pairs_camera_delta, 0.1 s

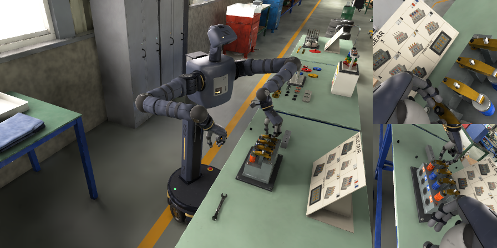R 134 96 1252, -3 85 53, 90 -20 37, 24, tips 15 27 124, 23 66 126, 7 66 126, -10 40 66, -21 39 59. L 459 54 1451, -2 85 53, -61 -43 66, 24, tips 14 -27 124, 24 -66 125, 7 -67 125, -10 -40 66, -21 -39 60. Base. Camera 1823, 3 -85 -53

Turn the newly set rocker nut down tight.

R: position x=+0 y=+0 z=+0 grip=-1 thumb thumb_x=+0 thumb_y=+0 thumb_z=+0 index index_x=+0 index_y=+0 index_z=+0 middle middle_x=+0 middle_y=+0 middle_z=+0 ring ring_x=+0 ring_y=+0 ring_z=+0 little little_x=+0 little_y=+1 little_z=+0 | L: position x=+0 y=+0 z=+0 grip=-6 thumb thumb_x=+1 thumb_y=-4 thumb_z=+0 index index_x=+0 index_y=+3 index_z=-1 middle middle_x=+0 middle_y=+2 middle_z=-1 ring ring_x=+0 ring_y=+0 ring_z=+0 little little_x=+0 little_y=+0 little_z=+0 | base forward=+0 left=+0 turn_left=+0.0
